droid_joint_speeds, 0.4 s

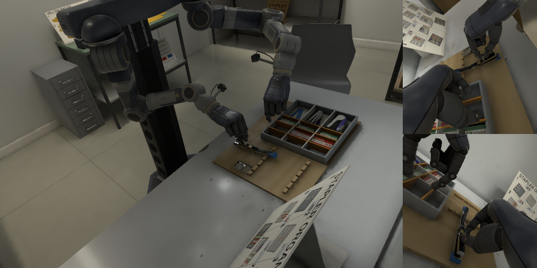R joints 46 -21 -75 113 -49 -48 31, 447 -27 799, 44 1 -90, 90 -2 44, 0, tips 15 40 124, 16 55 126, 7 45 63, -10 43 57, -22 42 51. L joints 47 74 -89 91 95 -60 -37, 481 100 831, 0 0 -100, -25 97 0, 20, tips 15 -22 125, 15 -71 125, 6 -43 74, -10 -40 66, -22 -39 59. Torso joints 492. Base. Camera 908 -581 1397, -61 50 -61, 72 68 -16

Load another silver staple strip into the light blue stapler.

[-0.12, -0.07, 0.10, 0.05, -0.05, 0.02, 0.00, 1.00, -0.003, -0.022, 0.003, -0.004, 0.024, 0.003, 0.000, 0.000, -0.003, 0.000, -0.001, -0.003, 0.000, 0.000, 0.000, 0.00, 0.00, 0.00, 0.00, 0.00, 0.00, 0.00, 0.80, 0.000, 0.000, 0.000, 0.000, 0.000, 0.000, 0.000, 0.000, 0.000, 0.000, 0.000, 0.000, 0.000, 0.000, 0.000, 0.000, 0.000, 0.000, 0.000]
